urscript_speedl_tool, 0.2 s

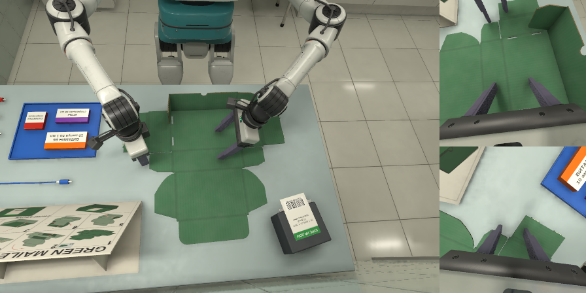R -185 767 312, -3 100 5, -46 -6 89, 60. L 69 763 357, -43 90 -4, -8 0 100, 89. Base. Camera 781, 8 91 41, 100 -9 0

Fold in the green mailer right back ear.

speedl(in_tool([-0.012, -0.002, -0.020, 0.00, 0.00, 0.00]), a=5) # right
rq_move(135) # right
speedl(in_tool([0.000, 0.000, 0.000, 0.00, 0.00, 0.00]), a=5) # left
rq_move(76) # left
set_base([0.000, 0.000, 0.00])
